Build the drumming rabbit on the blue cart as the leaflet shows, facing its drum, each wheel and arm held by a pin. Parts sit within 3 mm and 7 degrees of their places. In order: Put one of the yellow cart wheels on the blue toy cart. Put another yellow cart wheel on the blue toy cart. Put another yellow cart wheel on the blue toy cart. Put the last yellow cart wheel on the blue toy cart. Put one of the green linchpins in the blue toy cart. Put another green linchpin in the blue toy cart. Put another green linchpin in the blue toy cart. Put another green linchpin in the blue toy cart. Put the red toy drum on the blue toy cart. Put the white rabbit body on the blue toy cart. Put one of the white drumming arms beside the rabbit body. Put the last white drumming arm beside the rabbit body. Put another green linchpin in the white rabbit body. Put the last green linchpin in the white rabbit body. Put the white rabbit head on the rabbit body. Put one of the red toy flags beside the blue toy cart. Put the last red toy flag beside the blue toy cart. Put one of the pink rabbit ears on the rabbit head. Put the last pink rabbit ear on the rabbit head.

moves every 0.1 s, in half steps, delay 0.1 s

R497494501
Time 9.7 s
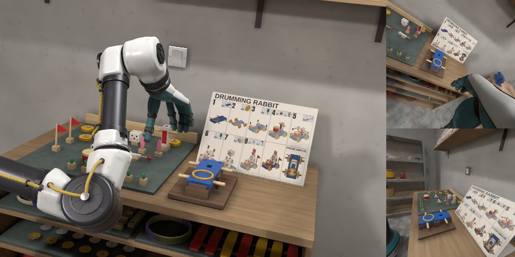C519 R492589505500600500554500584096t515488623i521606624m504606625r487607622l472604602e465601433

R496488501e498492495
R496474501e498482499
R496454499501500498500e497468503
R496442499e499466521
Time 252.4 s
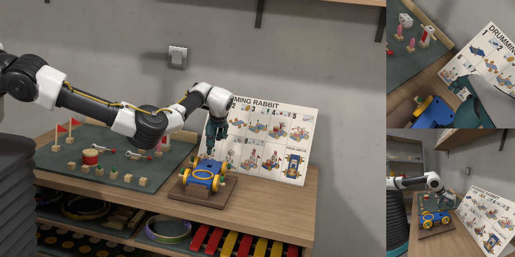C519 R524641623498600493502507600071t515506624i524592625m506592625r490540566l478539559e477600539

R386502540496468505500r500500501l500500501
R382504534497468503500
R380504532497468503500m500499500
R381504525499466504500
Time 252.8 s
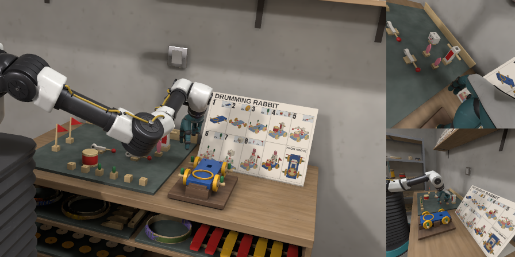C519 R502642630498599489480510597071t515504624i524590626m506591625r490540566l478539560e474608543

R380502521499466504500
R378504514499468504500
R378504509501468504500
R377504505503468503500
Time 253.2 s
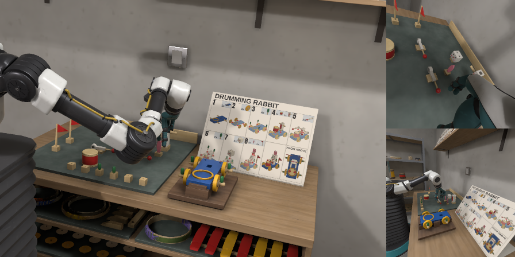C519 R479643634498599488459510591071t515504624i524590626m506590625r490540566l478539560e468616547

R377504499503468503500
R375504494504468501500
R379504489506470502500
R378506484508470503500
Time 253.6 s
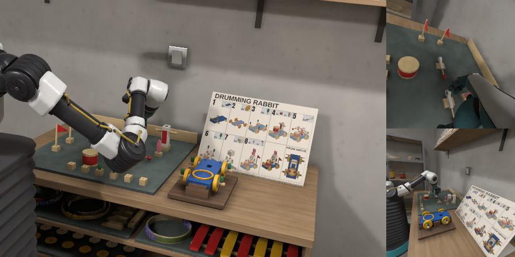C519 R455645634500600491440507580071t515504624i524590626m506590625r490540566l478539560e460626549

R380510479508470503500
R384520474508470503500
R395526473510474501500
R413530475508478501500
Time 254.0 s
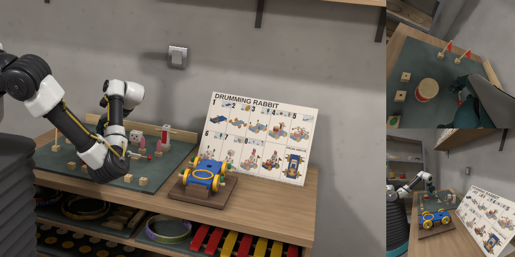C519 R432648630500600496425502566071t515504624i524590626m506590625r490540566l478539560e446638548

R439524480506484500500
R470512489
R489502496
hold
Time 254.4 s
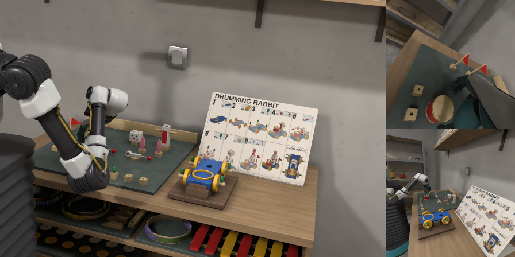C519 R422652627500600500419500559071t515504624i524590626m506590625r490540566l478539560e438643547

hold
hold
hold
R497498501
R499498502
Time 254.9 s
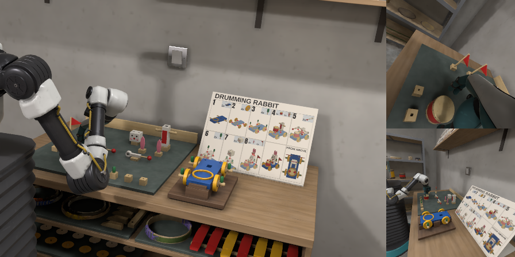C519 R422653627500600500420500559071t515504624i524590626m506590625r490540566l478539560e438643547

hold
hold
R498498499
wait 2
R498510499
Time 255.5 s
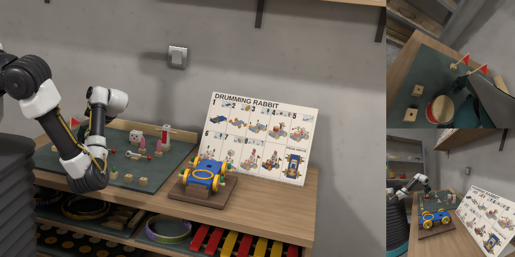C519 R422653628500600500420500559071t515504624i524590626m506590625r490540566l478539560e438643547

R498524499
R496534499
R496534499502498501500
R498524499
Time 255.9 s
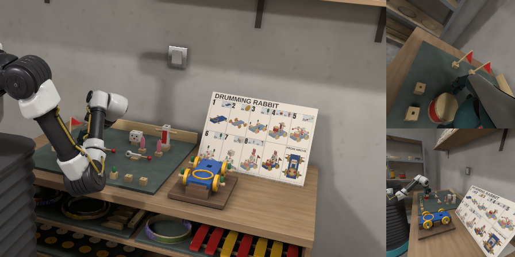C519 R422659627499600500419500559071t515504624i524590626m506590625r490540566l478539560e435644545

R498508499
hold
hold
Rt500506500i500496500m500495500
hold
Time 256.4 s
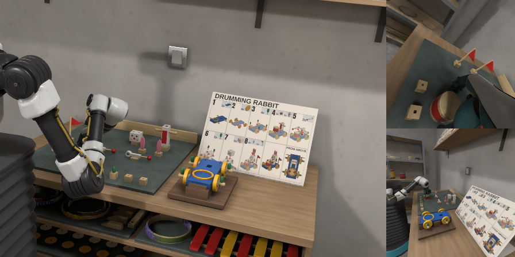C519 R422660627499600501419499559071t515504624i524590626m506590625r490540566l478539560e435645544

Ri500496500m500495500
Rt500505500i500496500m500495500
Rt500505500i500496500m500495500
Ri500495500m500495500
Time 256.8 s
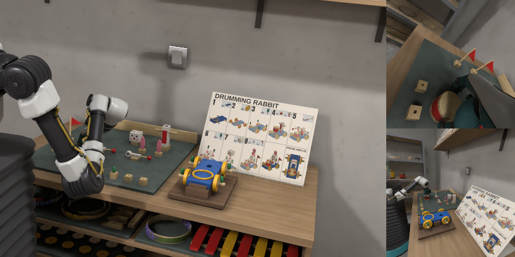C519 R422660627499600501419499559058t515511624i524584626m506583625r490540566l478539560e435645544

Rt500504500i500495500m500495500
Rt500499500i500495500m500501500
Rt500506500i500498500m500498500r500500499l501500499
Rt501515499i499495500m500494499r500500497l501500497
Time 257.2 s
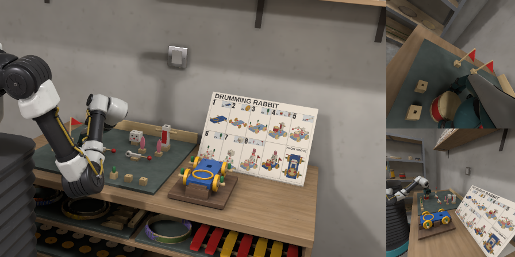C519 R422660627499600501419499559054t515511624i524580626m506581625r490540566l479539560e435645544

Rt502523497i499492499m500489498
Ri499490499r500500497l501500497
Rt502522496i499488498m500488497r500500497l501500497
Rr500500497
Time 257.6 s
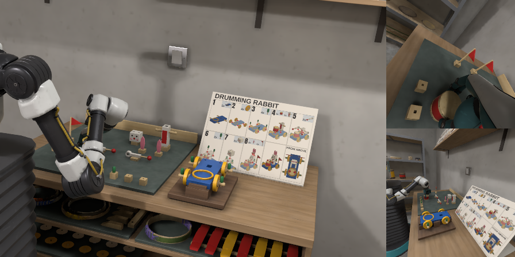C519 R422660627499600501419499559051t515514624i524581626m506580625r490540562l479539556e435645544

Rt501522496r500500497l500500498
Rr500500497l500500498
hold
R498496499r500501498l500501498
R505478498
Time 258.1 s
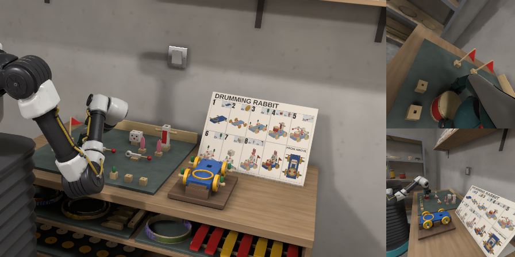C519 R422660627499600501419499559051t515514625i524580625m506580625r490539559l479539553e435645544

R517456495
R548448492500498500500r499501498l500501499
R577452487498496499500
R600460482497496501500
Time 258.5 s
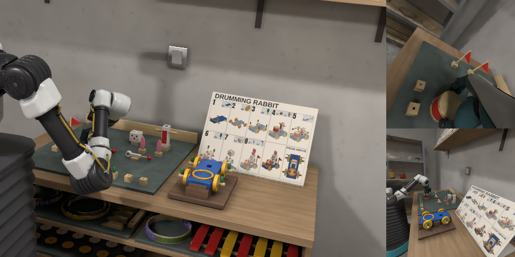C519 R428653626500600500419499558051t515514625i524580625m506580625r490541557l479541552e451635542

R605460480499496502500m500489498r500502499l500501499
R605464480499494502500
R603462479500494500500
R602464481498494499500
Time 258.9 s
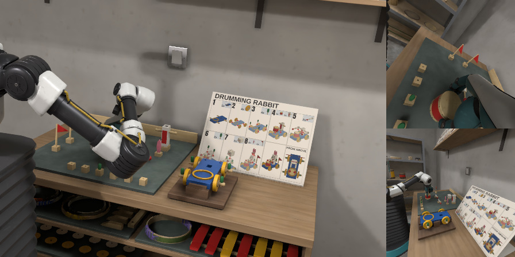C519 R449646623499600499416499555051t515514625i524580625m506580625r490543556l478542551e472611534

R602462481498496499500
R605462480498496499500
R607462481498494499500
R605464480
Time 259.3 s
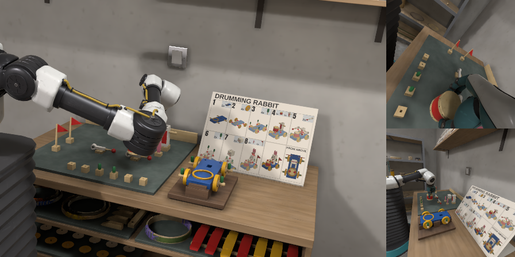C519 R470639619499600498415500552051t515514625i524580625m506580625r490543556l478542551e479596532

R600466481500494500500
R589468483
R567474486498496499500
R539484491
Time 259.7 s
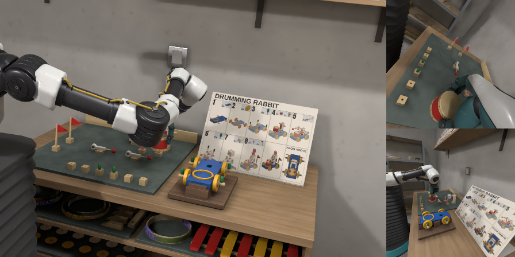C519 R489633616499600499413499550051t515514625i524580625m506580625r490543556l478542551e479595537

hold
hold
R496496499
hold
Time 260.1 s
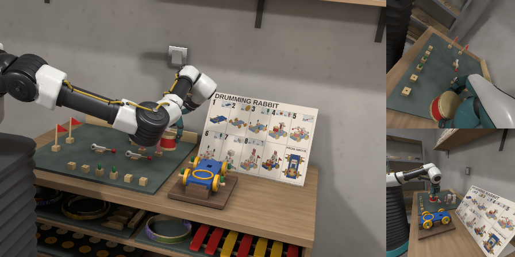C519 R493632615499600498413500549051t515514625i524580625m506580625r490543556l478542551e479596538

hold
hold
B500496496
B499486489
B498476481
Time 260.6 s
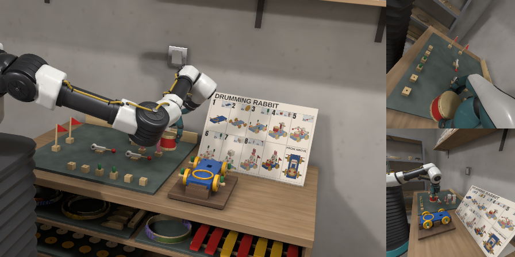C519 R494632614499600497413501550051t515514625i524580625m506580625r490543556l478542551e481596536

B497468475
B497463471
B497463471
B497468474
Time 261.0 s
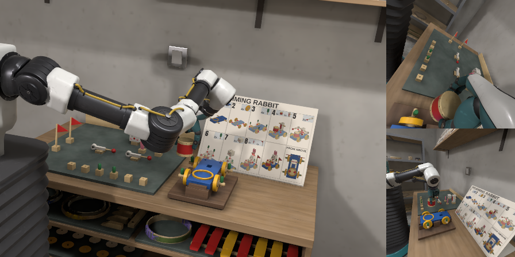C519 R514633599499600498417500556051t515514625i524580625m506580625r490543556l478542551e495596523

B497476481
B499488490
hold
hold
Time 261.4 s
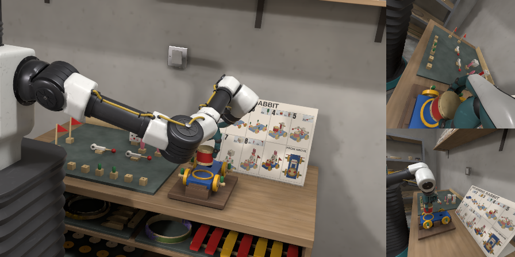C519 R525632589498600498420500560051t515514625i524580625m506580625r490543556l478542551e501595515

hold
hold
hold
hold
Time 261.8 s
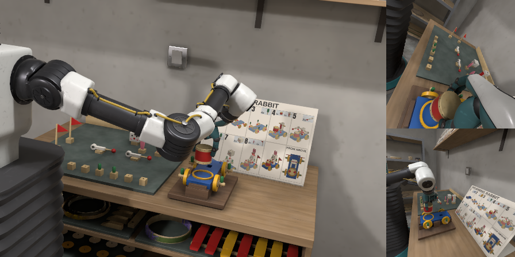C519 R524632590499600498420500560051t515514625i524580625m506580625r490543556l478542551e501596516

hold
hold
R496514499501500498500
R497532497503498497500
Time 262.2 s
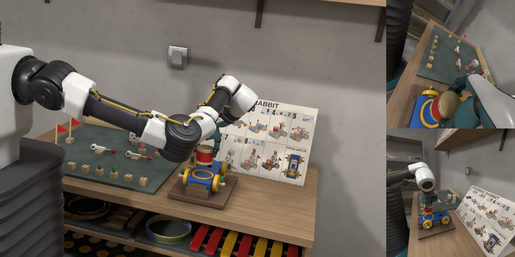C519 R524632590499600498420500560051t515514625i524580625m506580625r490543556l478542551e501596516

R498542495
R497534497
R497520497
hold
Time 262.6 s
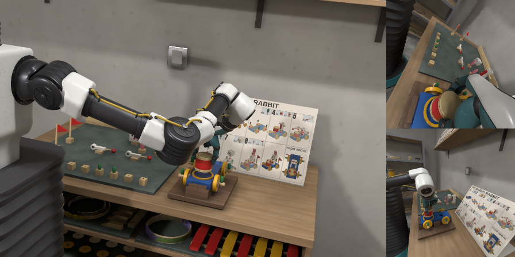C519 R524640590500600499419500559051t515514625i524580625m506580625r490543556l478542551e500598514

hold
hold
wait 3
R499494497
hold
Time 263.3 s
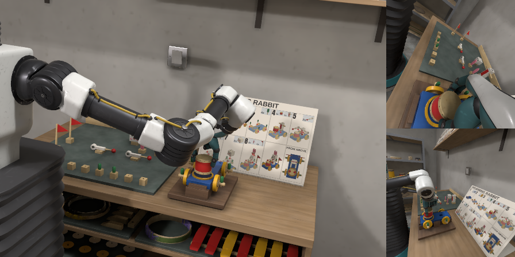C519 R524641590500600499419500559051t515514625i524580625m506580625r490543556l478542551e500598514

hold
Rt502523496
hold
R496502501
R496508501503502499500
R496514501
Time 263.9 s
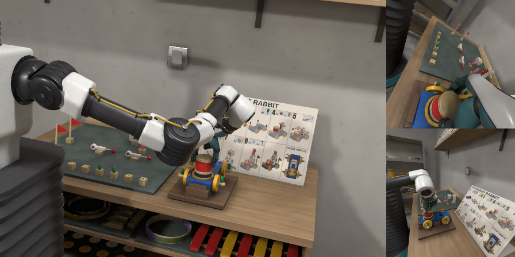C519 R524641590500600499419500559051t515514625i524580625m506580625r490543556l478542551e500598514

R496516499
R496514499
hold
hold
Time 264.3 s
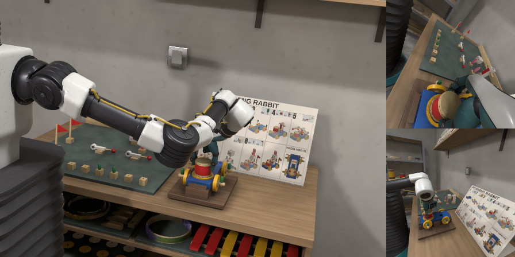C519 R524644590500600500420500560051t515514625i524580625m506580625r490543556l478542551e499599513

hold
R498498499t502517497i499492499m500492498
Rt501506500i500497500m500497500
Rt500499500i500501500m500501500
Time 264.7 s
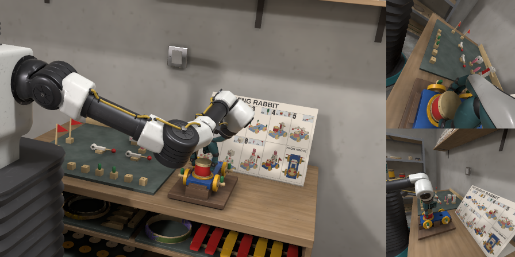C519 R524644590500600500420500560051t515514624i524580625m506580625r490543556l478542551e499599513

Rt500497500i500503500m500503500
Rt500495500i500505500m500505500
Rt500493500i500507500m500507500r500500503l500498504
Rt500495500i500504500m500505500r500499504l500499503
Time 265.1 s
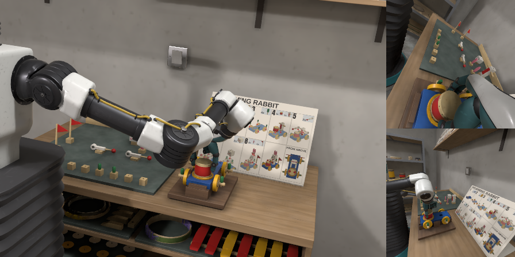C519 R524645590500600500420500560059t515510625i524584625m506584625r490543556l478542551e499599514

Rm500502500r500498507l501498506
Rr500499504l500500503
Rr500501504l500500503
Rr500500502l500500502
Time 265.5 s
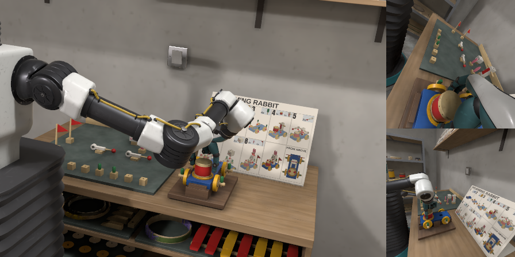C519 R524645590500600500420500560066t515506625i524588625m506587625r490541562l478540556e499599514

Rr500500502
hold
Rr500499501l501500501
R496484499r500499501
R496464499l500499501
R495446509500502500500t500501500r500500501l500499501
